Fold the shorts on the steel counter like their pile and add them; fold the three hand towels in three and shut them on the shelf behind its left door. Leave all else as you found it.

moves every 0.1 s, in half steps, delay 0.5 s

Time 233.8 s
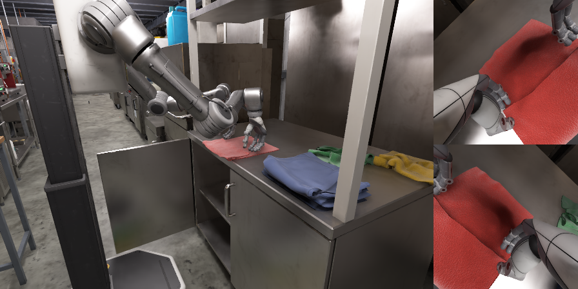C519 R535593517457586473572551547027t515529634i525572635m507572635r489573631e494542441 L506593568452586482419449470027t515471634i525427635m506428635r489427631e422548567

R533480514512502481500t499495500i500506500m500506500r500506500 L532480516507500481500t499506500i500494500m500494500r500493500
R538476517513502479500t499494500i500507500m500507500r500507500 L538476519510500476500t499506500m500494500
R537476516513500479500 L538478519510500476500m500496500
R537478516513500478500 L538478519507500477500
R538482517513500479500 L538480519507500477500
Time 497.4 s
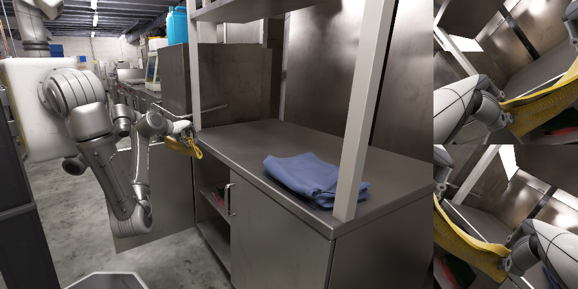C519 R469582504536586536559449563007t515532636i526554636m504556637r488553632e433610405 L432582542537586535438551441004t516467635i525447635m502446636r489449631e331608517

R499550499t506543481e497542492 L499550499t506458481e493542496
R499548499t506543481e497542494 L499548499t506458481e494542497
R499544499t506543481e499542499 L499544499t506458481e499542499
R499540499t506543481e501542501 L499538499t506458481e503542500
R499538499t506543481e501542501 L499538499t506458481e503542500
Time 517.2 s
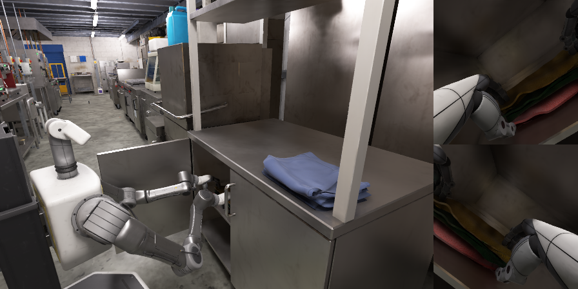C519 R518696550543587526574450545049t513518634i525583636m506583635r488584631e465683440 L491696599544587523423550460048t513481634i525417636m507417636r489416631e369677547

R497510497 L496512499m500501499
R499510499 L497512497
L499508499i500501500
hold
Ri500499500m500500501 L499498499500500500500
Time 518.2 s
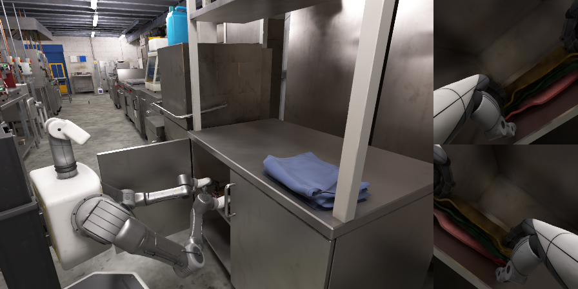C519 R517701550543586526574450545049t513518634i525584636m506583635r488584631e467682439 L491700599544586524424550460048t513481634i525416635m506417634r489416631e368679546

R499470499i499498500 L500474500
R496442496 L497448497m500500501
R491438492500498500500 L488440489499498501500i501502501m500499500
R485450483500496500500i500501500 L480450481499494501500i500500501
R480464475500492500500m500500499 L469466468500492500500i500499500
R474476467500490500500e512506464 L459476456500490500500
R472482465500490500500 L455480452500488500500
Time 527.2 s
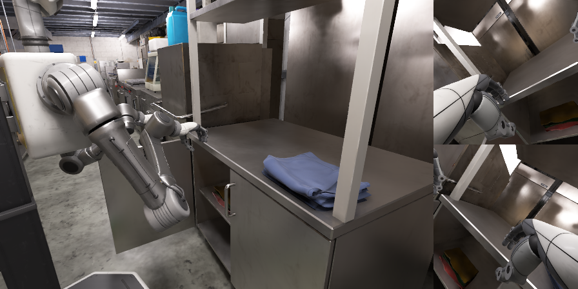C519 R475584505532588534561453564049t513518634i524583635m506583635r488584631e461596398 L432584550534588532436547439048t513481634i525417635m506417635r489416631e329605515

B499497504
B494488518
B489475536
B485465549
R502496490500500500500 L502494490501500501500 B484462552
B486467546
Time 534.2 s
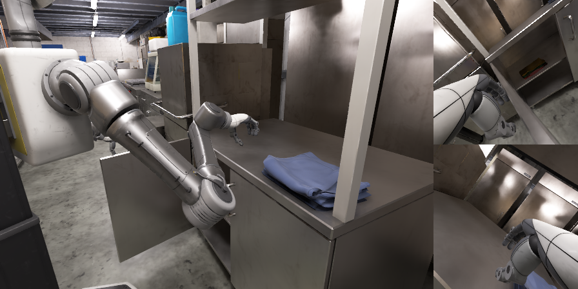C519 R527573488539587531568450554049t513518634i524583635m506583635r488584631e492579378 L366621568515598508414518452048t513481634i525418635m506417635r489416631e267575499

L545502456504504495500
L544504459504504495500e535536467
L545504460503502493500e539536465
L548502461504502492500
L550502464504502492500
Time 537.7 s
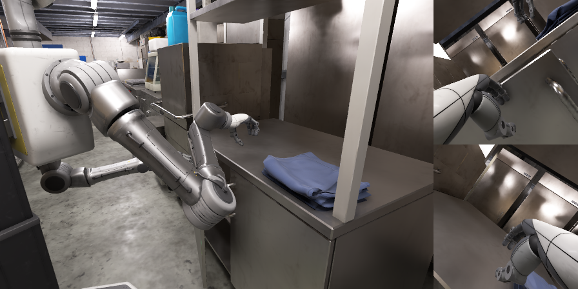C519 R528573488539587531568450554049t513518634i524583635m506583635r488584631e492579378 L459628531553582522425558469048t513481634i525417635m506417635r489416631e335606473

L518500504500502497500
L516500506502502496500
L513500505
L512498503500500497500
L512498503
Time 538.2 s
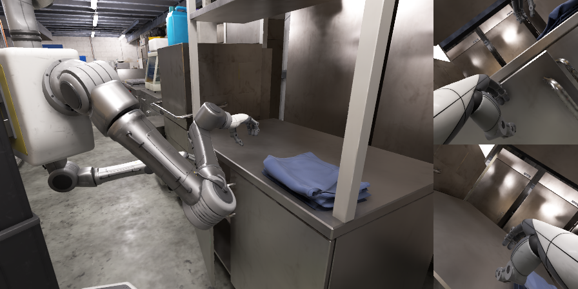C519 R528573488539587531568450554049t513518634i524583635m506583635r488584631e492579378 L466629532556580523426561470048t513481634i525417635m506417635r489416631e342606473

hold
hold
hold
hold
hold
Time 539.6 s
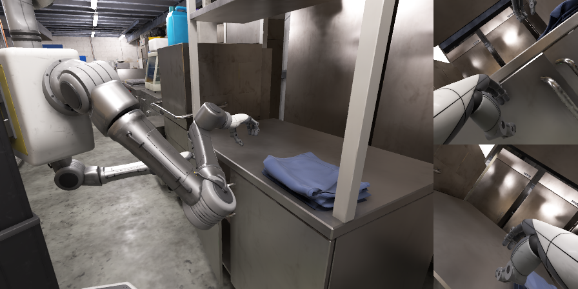C519 R528573488539587531568450554049t513518634i524583635m506583635r488584631e492579378 L472629534558578523428563471048t513481634i525417635m506417635r489416631e347605475

L508498504500500497500
L510498503
L510498503e511494512
L508498504500500497500
L508500504
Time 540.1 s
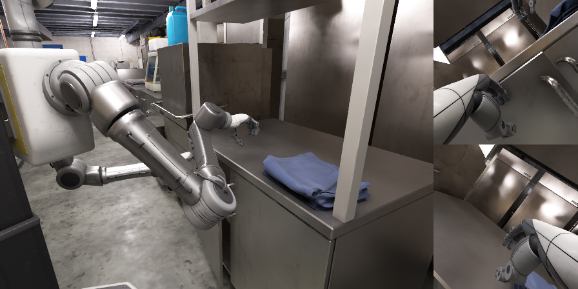C519 R528573488539587531568450554049t513518634i524583635m506583635r488584631e492580378 L474630534560577524428564472048t513481634i525417635m506417635r489416631e348604477

L507498503
L507500503502502499500
L507500503
L507498503e510496510
L505498504500500497500e510496510
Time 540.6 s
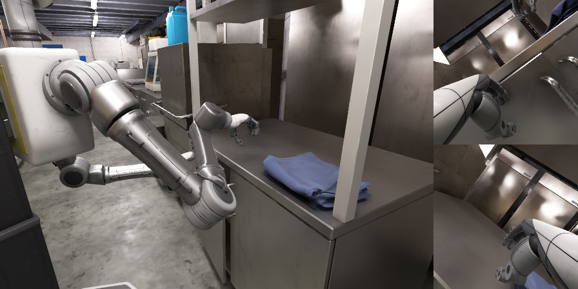C519 R528573488539587531568450554049t513518634i524583635m506583635r488584631e492579378 L477630535561576524429565473048t513481634i525417635m506417635r489416631e351603478

L504498502e509496509
L504498502
L504498502
L502500503
L501500502
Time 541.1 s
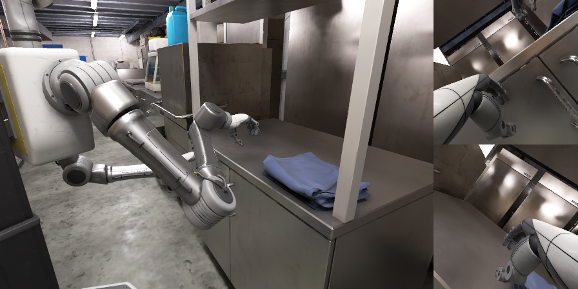C519 R527573488539587531568450554049t513518634i524583635m506583635r488584631e492579378 L479630536562575524430566474048t513481634i525417635m506417635r489416631e353602480

L503498500
L504496502500500497500
L504498502
L504498502
L504498502
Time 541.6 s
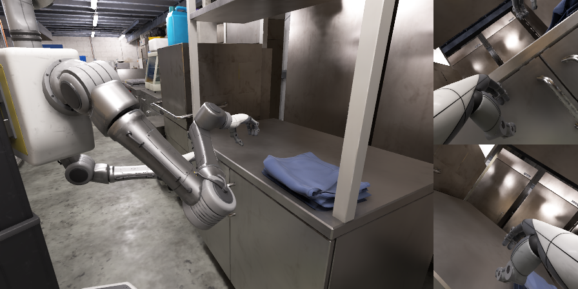C519 R528573488539587531568450554049t513518634i524583635m506583635r488584631e492579378 L481630537563574524431567474048t513481634i525417635m506417635r489416631e355602481

L504498502
L504498502502500499500
L502498503
L501498502
L504498502
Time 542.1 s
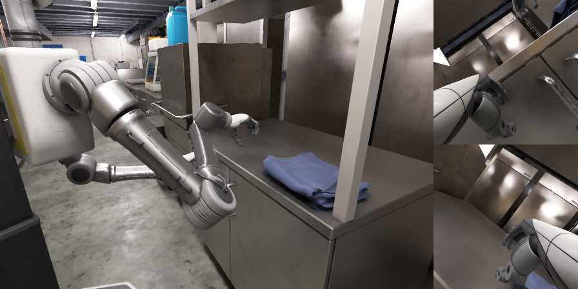C519 R528573488539587531568450554049t513518634i524583635m506583635r488584631e492579378 L482630538563573524431568474048t513481634i525417635m506417635r489416631e357601481

L505500504
L497500500
Lm500496501
Lm500496501
hold
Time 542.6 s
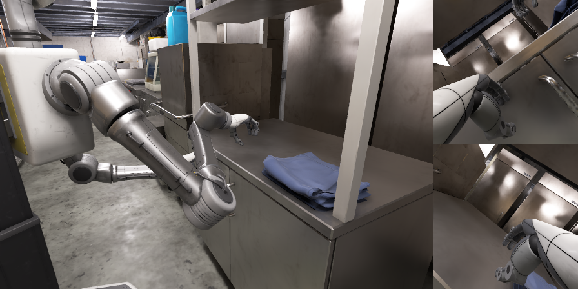C519 R527573488539587531568450554049t513518634i524583635m506583635r488584631e492579378 L484630538564573525432568475047t513481634i525417635m507418635r489416631e359601481

hold
hold
R478496501500498500500t499496500i501504500m500504500r500504500 L474490491496498505500t499503500i500497500m500493500r500497500
R460494502500496500500t499493500i501508500m500508500r500508500 L450482485495494511500t499507500i500493500m500488500r500493500e442514512
R451490503500494500500t498490500i500510500m500510500r500510500 L437480481494492512500t498510500i500490500m500490500r500491500e432514515
R451490503500494500500t498490500i500511500m500510500r500511500 L438478483494494512500t498511500i500490500m500492500r500490500e438510513
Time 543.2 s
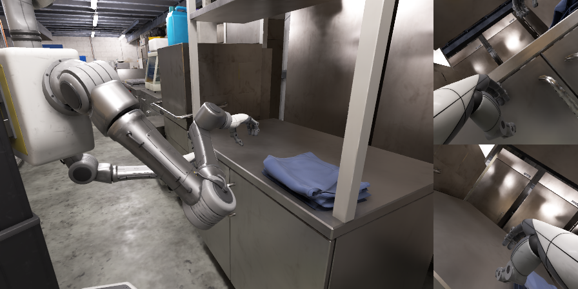C519 R527573488539587531568450554049t513518634i524583635m506583635r488584631e492579378 L484630538564573525432569474047t513481634i525417635m507418635r489416631e359601481

R449496505500494500500t498489500i500510501m500510501r500511500 L442476488494494512500t498510500i500490500m500493500r500490500e447506511
R447502506500494500500t498489499i500510500m500511500r500511500 L444474494494492509500t498510500i500490500m500491500r500489500e451504511
R443504509498492501500t498489500i500510500m500511500r500510500 L442470502496488508500t498510500i500489500m500490500r500489500e455504510
R438506510498492501500t498490500i500509500m500511500r501509500 L443466509496488508500t498510499i500491500m500490499r500490500e461502508
R438506510498492501500t499493499i500504500m500508500r501507500 L444466511495488506500t499509499i500492500m500491500r500491500e462498515
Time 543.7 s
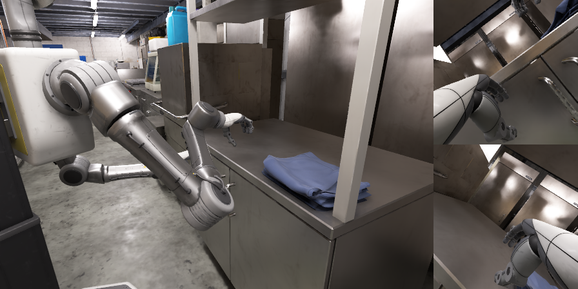C519 R520572488538587532566450556067t512510634i525592635m506593635r488593631e491581379 L473627535557578525428562469066t512490634i525408635m507406636r489408632e348603482

R438508510498492501500i500503499 L444466511495488506500e461496521
R438506510498492501500 L444466511497488507500
R437506511498494501500 L444466511497488507500i500499500
R439506512498494501500 L444466511496488508500
R439506512498492501500e482514523 L444468511496488508500
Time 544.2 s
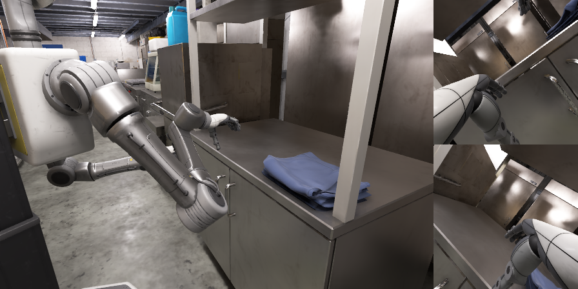C519 R505573491536587534562450560102t509493634i525610635m507610636r489610632e487584382 L458620535549584525427555459099t509506634i525391635m507391635r489390632e335605484

R438508510500492503500e484512522 L447466511496490508500
R438508510500492503500 L445466512496490508500
R440506509498492501500 L444466511497488507500
R443506509498494501500 L448470510496488505500
R464504504498496501500 L467480506498492504500
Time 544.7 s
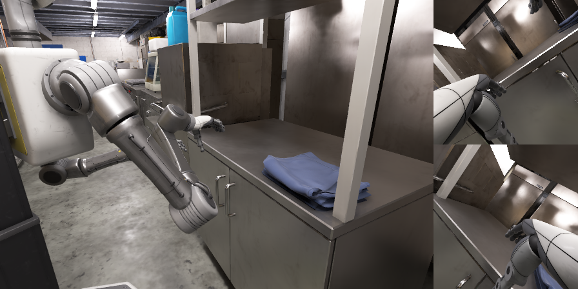C519 R488575494533587535559452565104t509490633i525612635m507613635r489613632e481590388 L443611538540587527429549449104t509510633i525388635m507387636r489387632e325604486

hold
R500500500
hold
R499498498
hold
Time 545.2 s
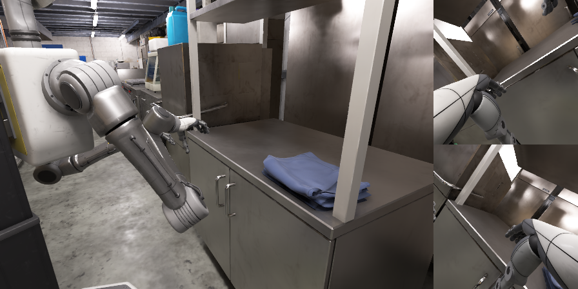C519 R473578497530588537555453569104t509490633i525612635m507613635r489613632e475594394 L428603541533590527432543440104t509510633i525388635m507387636r489387632e319603487

hold
R496498498
hold
hold
hold
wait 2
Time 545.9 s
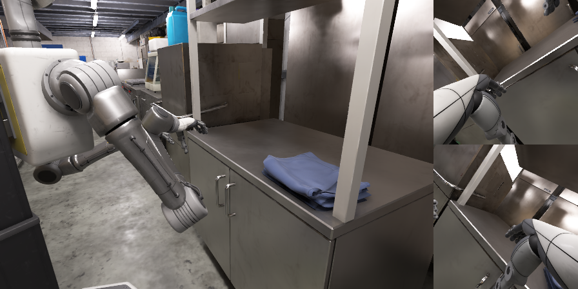C519 R472578497529588537555453569104t509490633i525612635m507613635r489613632e474594395 L428603542532591528432542440104t509510633i525388635m507387636r489387632e318603487

hold
hold
hold
hold
hold
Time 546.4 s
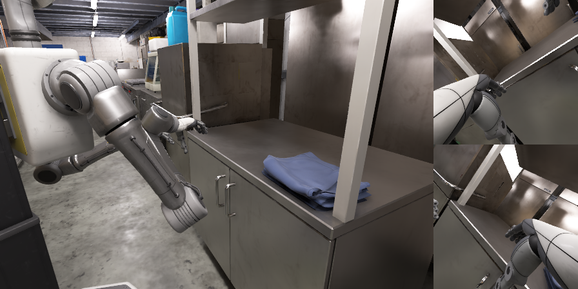C519 R472578497529588537555453569104t509490633i525612635m507613635r489613632e474594395 L428603542532591528432542440104t509510633i525388635m507387636r489387632e319603487

hold
hold
hold
hold
hold
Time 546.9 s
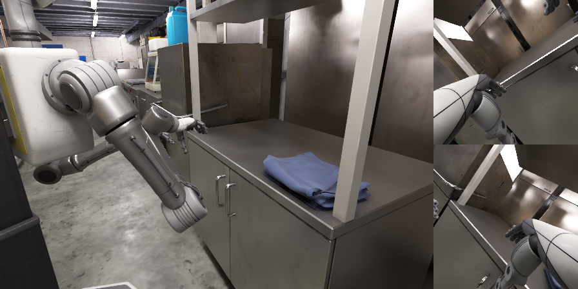C519 R472578497529588537555453569104t509490633i525612635m507613635r489613632e474594395 L428603542532591528432542440104t509510633i525388635m507387636r489387632e319603487

done
